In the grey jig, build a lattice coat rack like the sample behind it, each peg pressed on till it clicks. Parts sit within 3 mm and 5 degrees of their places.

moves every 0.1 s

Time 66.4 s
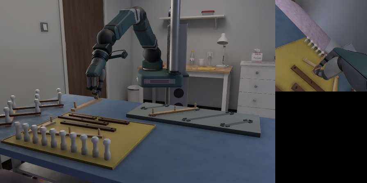C513 R454549471499600499463498407000t515536624i516555626m507544568e493467577

R459499542500509500500
R461499544500509500500
R462500545500509500500
R464500547500509501500
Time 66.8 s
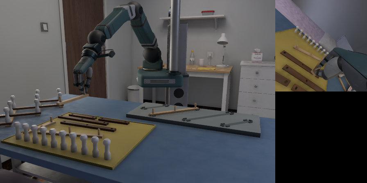C513 R438549489499600498451498413000t515536624i516555626m507544568e489460586

R466500548500509501500
R468500550500509501500
R469500551501509500500
R471499552501509500500
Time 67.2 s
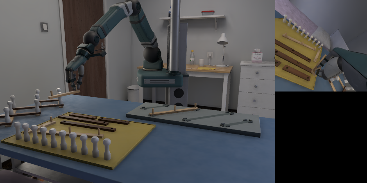C513 R425549509498600498440497420000t515536624i516555626m507544568e487454597

R474500553500509500500
R476500553500510501500
R478500555500510500500
R480499556500510500500
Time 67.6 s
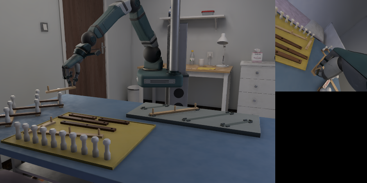C513 R415549531498600498429497430000t515536624i516555626m507544568e487449607

R483499556500510501500t501504499
R486500557500510501500
R488500558501510500500
R490500559501510500500
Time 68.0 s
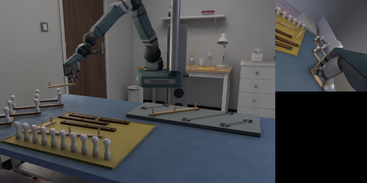C513 R410549554496600498420496441000t515536624i516555626m507544568e489444617

R493500560501511500500
R497500560500511501500
R499500559500511501500
R502499559500511501500
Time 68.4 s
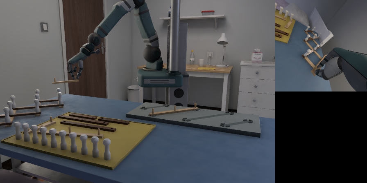C513 R409549578495600498411495454000t515536624i516555626m507544568e495440626

R505500559501512500500
R508500556501511500500
R509500552501511500500
R510499545501509500500
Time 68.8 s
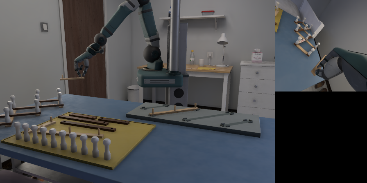C513 R412549600495600499405494469000t515536624i516555626m507544568e503438633

R510499538501508500500
R508500529500506500500
R506500520500505500500
R503500512
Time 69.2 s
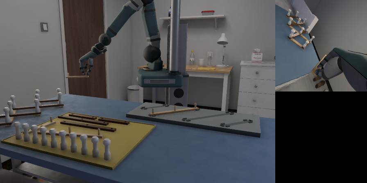C513 R416549612494600499403494479000t515536624i516555626m507544568e509437636

hold
hold
hold
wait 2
B500500501
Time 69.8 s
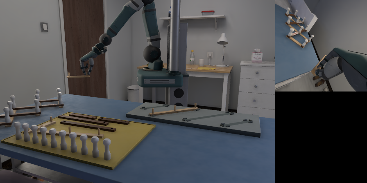C513 R416549614494600500402494479000t515536624i516555626m507544568e509437636

B499500504
B498500508
B497500513
B496500517
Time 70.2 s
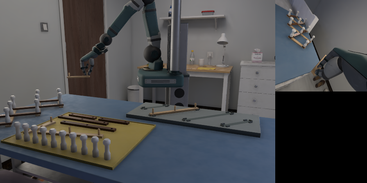C513 R417549611494600500403494477000t515536624i516555626m507544568e510437635

B495500521
B494500526
R500500499 B493500530
B491500534
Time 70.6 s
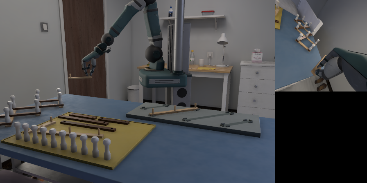C513 R422549603494600499405494470000t515536624i516555626m507544568e512437634

B490500538
B490500542
B489500546
R500500500 B488499550
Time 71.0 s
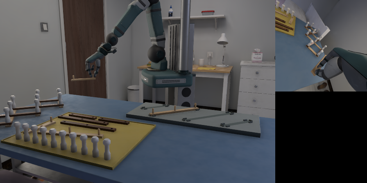C513 R431549590495600498409494459000t515536624i516555626m507544568e517437631

B487499554
B486499556
B485499559
B485499562
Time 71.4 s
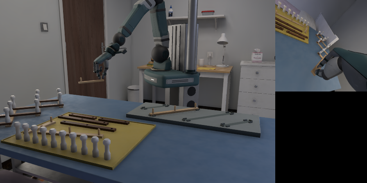C513 R446549574495600497417494445000t515536624i516555626m507544568e524437629

B484499565
B483499568
B482499572
B482499575
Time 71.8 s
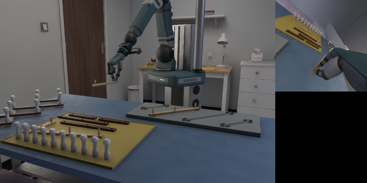C513 R468549559495600497429494429000t515536624i516555626m507544568e533437628

B481499577
B481498579
R501500500 B480498581
B480498583
